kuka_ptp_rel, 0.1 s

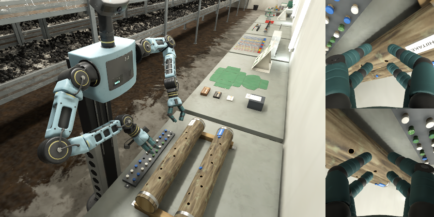R joints 25 54 -78 136 7 -60 -57, 331 -66 150, 48 37 -80, -77 62 -18, 24, tips 18 -20 132, 19 20 131, -19 20 131, -19 -20 131. L joints 24 87 -72 138 27 -33 -60, 339 214 154, 43 -35 -83, 70 71 7, 24, tips 18 20 131, 19 -20 131, -19 -20 131, -19 21 131. Torso joints 891. Base. Camera 720 -733 898, -38 74 -55, 88 47 3

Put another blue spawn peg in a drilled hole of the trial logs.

R: PTP_REL {A1 -2.28, A2 -0.23, A3 -0.50, A4 -1.75, A5 -1.22, A6 1.27, A7 2.48}
L: PTP_REL {A1 -2.53, A2 -1.61, A3 -1.31, A4 -1.53, A5 -5.18, A6 0.25, A7 3.54}
L: GRIP(24.0)
